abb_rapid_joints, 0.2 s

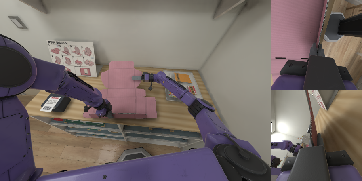R joints 55 30 119 59 -15 -65 -24, 647 -64 931, 20 97 -11, 57 -21 -80, 6. L joints 143 -8 9 121 44 -35 -109, 387 118 866, -13 -25 -96, -98 17 8, 7. Torso joints 740. Base. Head -8 52. Camera 124 -10 1449, 61 -8 -79, -14 -99 0
T_ROB_R: MoveAbsJ [54.9,30.4,118.8,58.8,-14.9,-64.8,-24.1], vmax, fine, tool0;
T_ROB_R: g_MoveTo 6.4;
T_ROB_L: MoveAbsJ [143.0,-8.4,9.5,120.7,44.2,-35.2,-109.2], vmax, fine, tool0;
T_ROB_L: g_MoveTo 7.0;
Set_torso [740.1];
Set_base [0.0,0.0,0.0];
Set_head [-7.9,52.1];

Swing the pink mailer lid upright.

T_ROB_R: MoveAbsJ [53.0,31.1,120.7,60.9,-15.1,-64.9,-30.8], vmax, fine, tool0;
T_ROB_R: g_MoveTo 0.0;
T_ROB_L: MoveAbsJ [143.6,-8.5,10.8,122.5,44.1,-28.9,-111.9], vmax, fine, tool0;
T_ROB_L: g_MoveTo 0.0;
Set_base [-0.1,0.0,0.0];
